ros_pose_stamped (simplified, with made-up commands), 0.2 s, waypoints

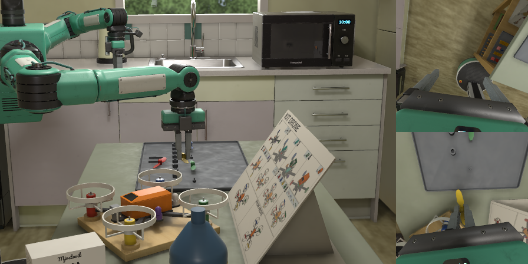R 490 -549 905, 0 0 -100, 100 -6 0, 11. L 417 276 1024, 0 0 -100, 0 -100 0, 110. Base. Camera 158 -2013 1341, 24 94 -24, 97 -25 -1
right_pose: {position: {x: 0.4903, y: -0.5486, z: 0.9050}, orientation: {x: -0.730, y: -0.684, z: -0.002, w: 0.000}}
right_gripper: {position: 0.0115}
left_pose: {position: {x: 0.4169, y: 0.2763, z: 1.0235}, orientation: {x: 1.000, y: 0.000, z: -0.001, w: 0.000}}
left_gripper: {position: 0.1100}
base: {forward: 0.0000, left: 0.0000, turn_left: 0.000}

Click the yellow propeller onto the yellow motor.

right_pose: {position: {x: 0.4631, y: -0.5951, z: 0.9159}, orientation: {x: -0.711, y: -0.703, z: 0.003, w: 0.001}}
right_gripper: {position: 0.0000}
left_pose: {position: {x: 0.4170, y: 0.2764, z: 1.0234}, orientation: {x: 1.000, y: 0.000, z: -0.001, w: 0.001}}
base: {forward: 0.0000, left: 0.0002, turn_left: 0.000}
